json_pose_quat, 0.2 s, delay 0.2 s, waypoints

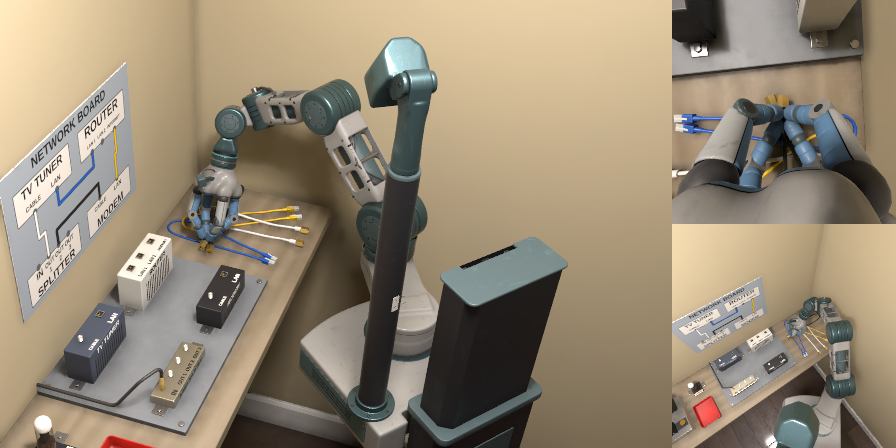R 547 191 33, -24 36 -90, 94 -12 -30, 8, tips 0 -14 157, 13 0 157, 0 13 156, -13 0 156. Base. Camera -910 912 1312, 64 -47 -61, -55 -83 7
{"arm": {"position": [0.547, 0.191, 0.033], "rotation": [0.220, -0.749, -0.624, -0.022], "gripper": 0.008, "thumb": [0.000, -0.014, 0.157], "index": [0.013, 0.000, 0.157], "middle": [0.000, 0.013, 0.156], "ring": [-0.013, 0.000, 0.156]}, "base": [0.000, 0.000, 0.000]}

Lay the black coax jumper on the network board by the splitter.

{"arm": {"position": [0.547, 0.192, 0.050], "rotation": [0.220, -0.747, -0.627, -0.022], "gripper": 0.000, "thumb": [0.000, -0.013, 0.157], "index": [0.015, 0.000, 0.158], "middle": [0.000, 0.001, 0.149], "ring": [-0.001, 0.000, 0.149]}}
